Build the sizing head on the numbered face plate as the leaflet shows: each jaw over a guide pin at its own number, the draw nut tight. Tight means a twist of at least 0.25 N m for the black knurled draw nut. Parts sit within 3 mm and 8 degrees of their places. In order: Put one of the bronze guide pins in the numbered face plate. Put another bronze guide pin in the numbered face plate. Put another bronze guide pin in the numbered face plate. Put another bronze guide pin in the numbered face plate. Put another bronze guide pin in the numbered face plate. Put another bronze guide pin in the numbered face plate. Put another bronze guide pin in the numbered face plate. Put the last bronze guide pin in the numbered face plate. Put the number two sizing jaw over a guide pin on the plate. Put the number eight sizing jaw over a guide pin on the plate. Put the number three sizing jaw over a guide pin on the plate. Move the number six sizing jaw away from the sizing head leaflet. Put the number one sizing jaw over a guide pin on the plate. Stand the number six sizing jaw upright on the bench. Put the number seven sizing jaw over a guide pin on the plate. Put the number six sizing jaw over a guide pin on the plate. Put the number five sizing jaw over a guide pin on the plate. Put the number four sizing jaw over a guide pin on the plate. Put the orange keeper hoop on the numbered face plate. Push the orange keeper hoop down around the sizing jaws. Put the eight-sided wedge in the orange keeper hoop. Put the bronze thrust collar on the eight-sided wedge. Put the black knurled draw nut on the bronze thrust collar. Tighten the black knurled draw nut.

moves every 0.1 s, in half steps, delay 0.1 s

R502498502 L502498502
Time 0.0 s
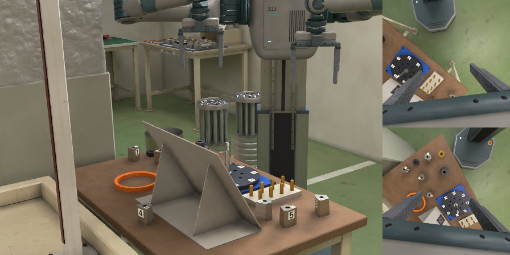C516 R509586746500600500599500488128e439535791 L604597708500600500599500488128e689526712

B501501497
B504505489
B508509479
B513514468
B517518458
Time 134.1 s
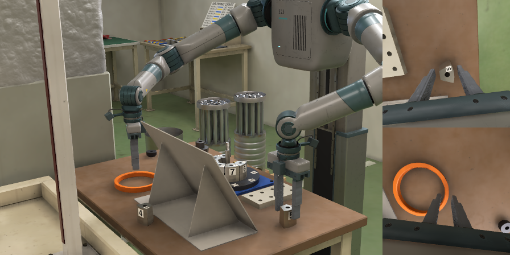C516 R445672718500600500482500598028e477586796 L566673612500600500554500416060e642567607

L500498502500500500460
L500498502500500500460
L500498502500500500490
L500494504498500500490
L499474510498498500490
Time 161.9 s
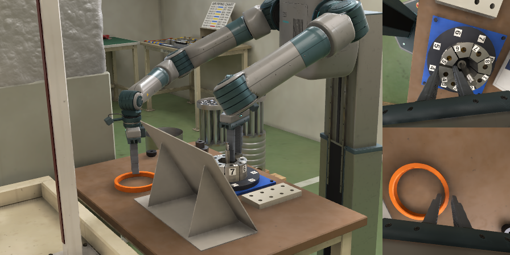C516 R445678718500600500482500598028e489590788 L536665708499600501443500418037e532586625

R502502500
R502498500498500500472 L504502500500500500510
L502502500500500500508
hold
hold
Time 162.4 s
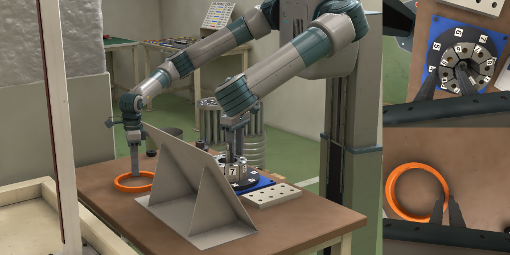C516 R445679718500600500482500598012e489590788 L536666709499600500443500418045e532586625

R504494500 L502494500
R508472504 L502474500
R518448507500498500500 L504454498
R541422518500492500500 L512448495
R568410530500488500500 L523456489
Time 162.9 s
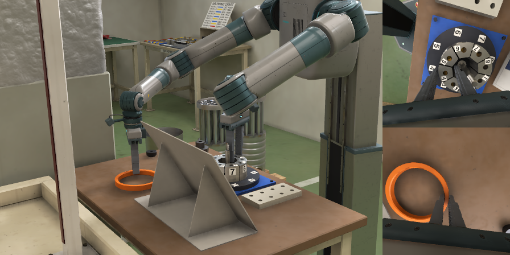C516 R446674719500600500482500598012e488587793 L536661709499600501443500418045e530583625

R590406537500484500500 L532468470
R604406539500484498500 L537476450
R612410530500482498500 L528480420
R617414520502482498500 L517482397
R622418506502480498500 L504482378
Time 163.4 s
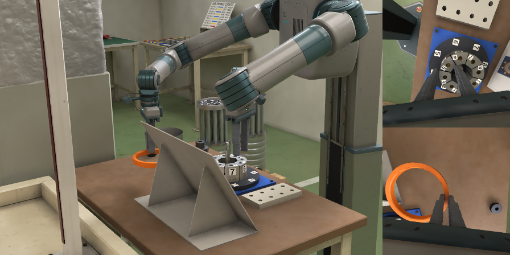C516 R467654726498600499470500595012e489581808 L541655697499600501443500418045e535579613

R628422491502480496500 L495482370500500498500
R629428481502480496500 L489484366
R631434473500482498500 L485484367
R629446469500482498500 L483484367
R626460465500482498500e487502449 L483484367498500500500
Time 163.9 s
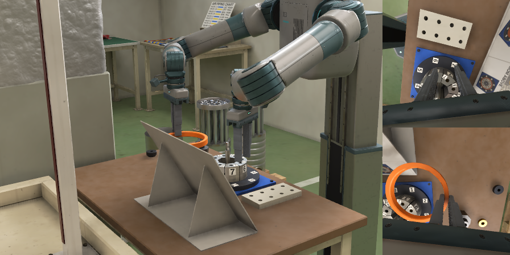C516 R489641723499600500458500591012e487579807 L539652673500600501442500418045e552568588

R614488468500482498500 L483486369
R602520469500482498500 L481486373
R589558471500484498500 L484490391
R579584474500484498500 L487490415
R563588479500486498500 L493494448
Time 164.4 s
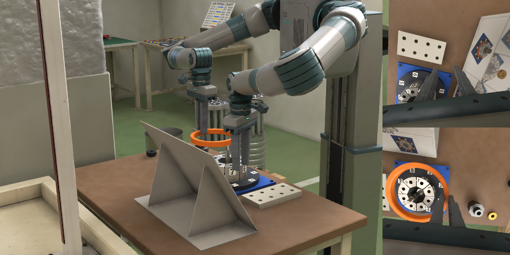C516 R510644717499600500447500585012e488586797 L536650648500600501442500418045e571558573

R547576485498488498500
R530550492 L500496492
hold
hold
hold
